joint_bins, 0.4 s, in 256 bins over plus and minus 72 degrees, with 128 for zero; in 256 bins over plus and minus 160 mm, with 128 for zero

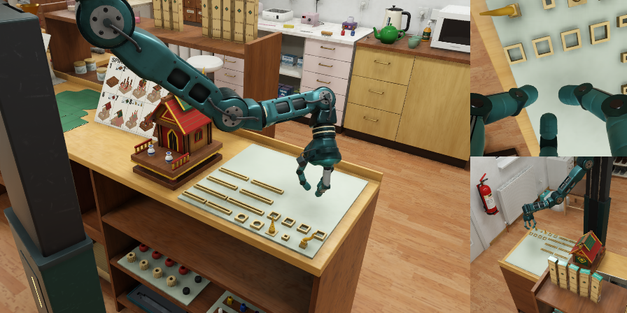R joints 21 42 53 -38 -101 -88, 527 -234 993, -1 5 -100, 49 87 4, 26, tips 0 -21 153, 18 10 153, -19 11 153. Torso joints 833. Base. Camera -273 -784 1627, 58 65 -50, 75 -66 2

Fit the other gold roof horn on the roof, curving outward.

143 121 131 127 128 136 44 128 128 128 128 128 128 128 128 128 128 128 128 128
